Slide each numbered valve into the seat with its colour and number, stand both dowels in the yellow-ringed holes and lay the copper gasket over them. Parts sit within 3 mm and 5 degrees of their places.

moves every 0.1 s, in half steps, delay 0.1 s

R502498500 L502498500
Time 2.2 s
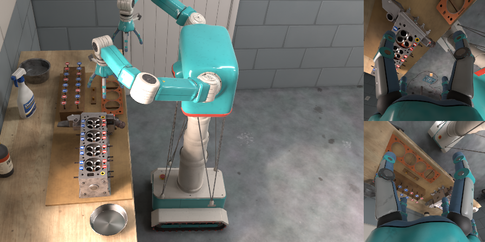C543 R448778686500600500507500400126t500427623i572500623m500572623r428500623e469735754 L434785601499600500492500600126t500573623i573500623m500427623r427500623e482742549

B497500503
B489500511
B479500524
R511494498 L511492498 B468500536
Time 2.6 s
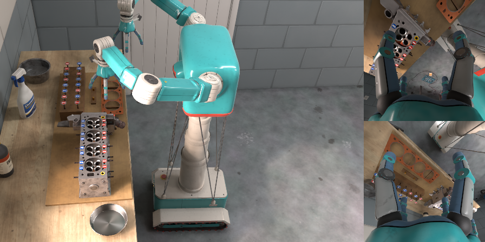C543 R450779684501600501509500400126t500427623i572500623m500572623r428500623e470735753 L437786600500600500490500600126t500573623i573500623m500427623r427500623e485742549

L511492498 B459500547
B451500558
R502496500 B444501569
L502498498 B438501579
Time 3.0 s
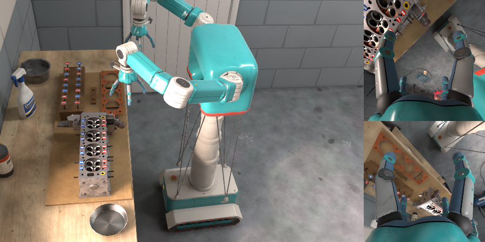C543 R467778677500600501521501402126t500427623i572500623m500572623r428500623e477735748 L464785591499600500479500598126t500573623i573500623m500427623r427500623e514742546

R504496499 B435501589
B434501595
L502498500 B434502597
B436502598
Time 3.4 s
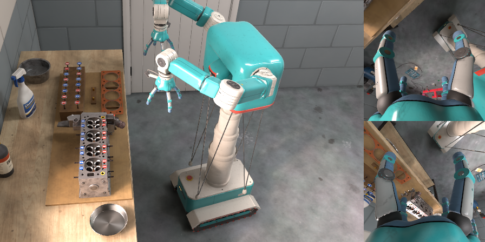C543 R493778667500600501538501408126t500427623i572500623m500572623r428500623e489735739 L506785583499600500461500592126t500573623i573500623m500427623r427500623e562742548

B440504594
B446505588
B453506581
B462507572
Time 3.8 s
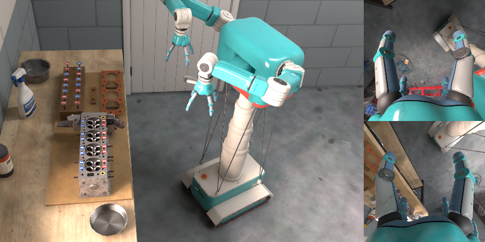C543 R518778662500600501554501416126t500427623i572500623m500572623r428500623e501735731 L546785581499600499445500583126t500573623i573500623m500427623r427500623e609742557

B472508563
R496500501 L494498501 B483509553
hold
B504510527
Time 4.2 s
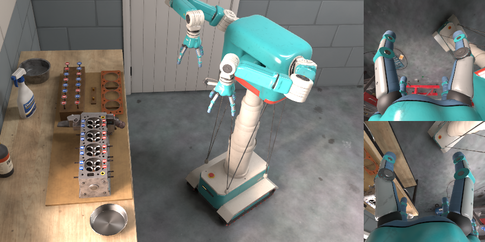C543 R529778658500600500563500422126t500427623i572500623m500572623r428500623e507735726 L566784581499600499436500577126t500573623i573500623m500427623r427500623e633742565

R498498498 B512511512
R497498503 L496500501 B521511502
R498498502 B530511491
B538511490
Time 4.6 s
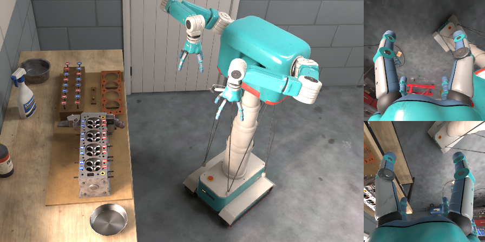C543 R528778646500600500569501428126t500427623i572500623m500572623r428500623e500735713 L571785572499600499430500571126t500573623i573500623m500427623r427500623e642742564

B545511493
B552510496
B557510498
B563510501
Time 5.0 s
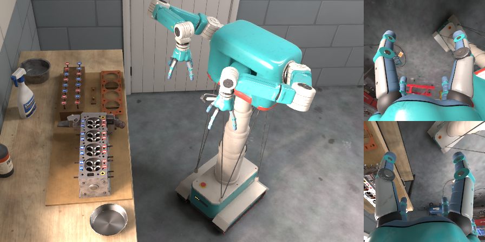C543 R515778628500600500573500431126t500427623i572500623m500572623r428500623e486735695 L561785556499600499427500568126t500573623i573500623m500427623r427500623e633742552

B567510502
L500498500 B570510502
B571509503
B573509503
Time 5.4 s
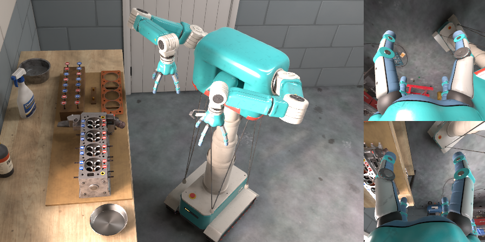C543 R499778600500600501577500436126t500427623i572500623m500572623r428500623e466735666 L550785532500600499422500563126t500573623i573500623m500427623r427500623e623742533

B573509502
B571509501
B567509501
B563509499
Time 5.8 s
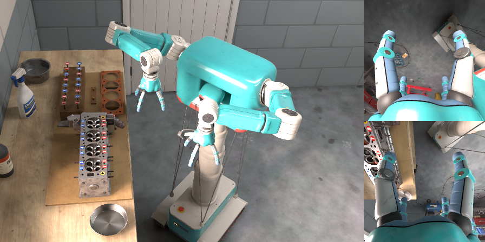C543 R483778570500600501582500442126t500427623i572500623m500572623r428500623e446735633 L539785505500600500418500557126t500573623i573500623m500427623r427500623e612742512

B559509496
B553509495
B546509494
B539509491
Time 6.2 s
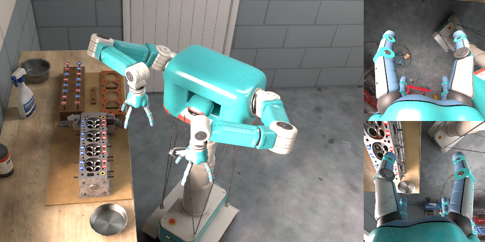C543 R473778545500600501585500447126t500427623i572500623m500572623r428500623e432735605 L533785484500600499415500552126t500573623i573500623m500427623r427500623e605742494

B531509487
B523509484
B514509482
hold
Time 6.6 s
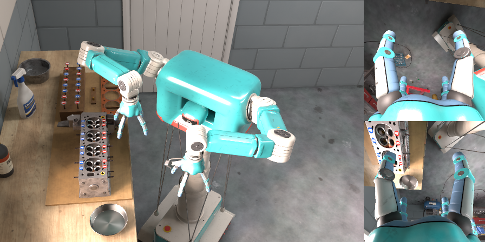C543 R468778533500600501586501449126t500427623i572500623m500572623r428500623e425735590 L529785473500600499414500550126t500573623i573500623m500427623r427500623e601742484

hold
hold
hold
hold
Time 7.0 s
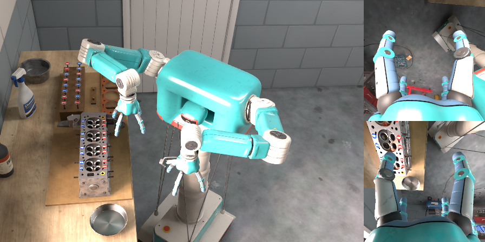C543 R467778536500600500584500446126t500427623i572500623m500572623r428500623e424735593 L526785474499600499415500553126t500573623i573500623m500427623r427500623e596742481

hold
hold
hold
hold
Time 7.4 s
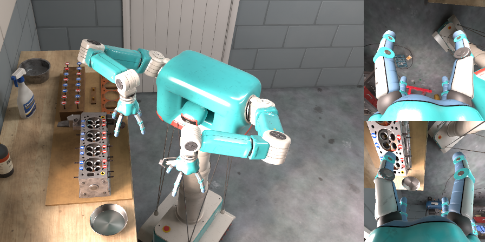C543 R466778536500600501584500446126t500427623i572500623m500572623r428500623e424735592 L525785474500600499415500553126t500573623i573500623m500427623r427500623e596742481

hold
R481502521500506500500t500506500i494500500m500494500r506500500 L524498493 B500500500
R460508543500514500500t500512500i488500500m500488500r512500500 L551496482
R437514566500522500500t500511500i489500500r511500500 L576496471
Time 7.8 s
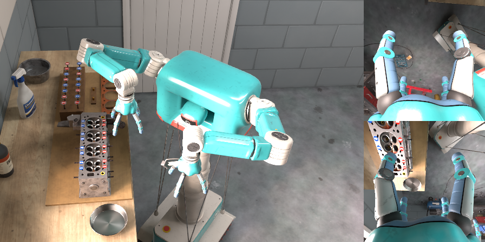C543 R463779538500600501582501443125t500431624i569500624m500569624r431500624e423735594 L529785472500600499415500553126t500573623i573500623m500427623r427500623e598742481

R418518585500528500500t500509499i490500499m500490499r510500499 L589496468
R408522593500530500500t500506500i490500500m500489500r510500500e463516625 L577496474
R407522592500530500500t500506500i489500500m500489500r511500500e477514628 L553496483
R407522592500530500500t500505500i488500500m500488500r512500500 L528498492
